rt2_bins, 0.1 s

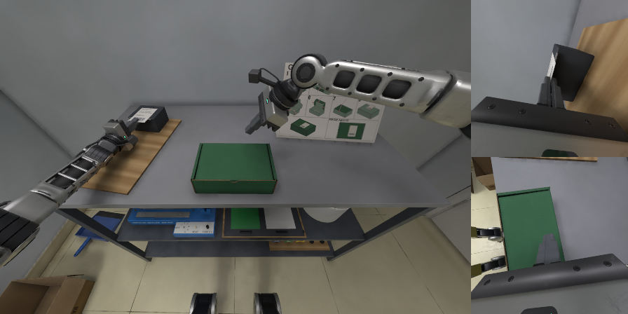R 513 -44 170, 18 52 -83, 98 -1 20, 0. L 687 418 84, 99 -14 0, 0 0 -100, 0. Base. Head 0 46. Camera 121 0 452, 70 0 -72, 0 -100 0

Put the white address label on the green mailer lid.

0 128 128 128 128 128 128 253 128 128 129 128 128 128 255 128 128 128 128 128
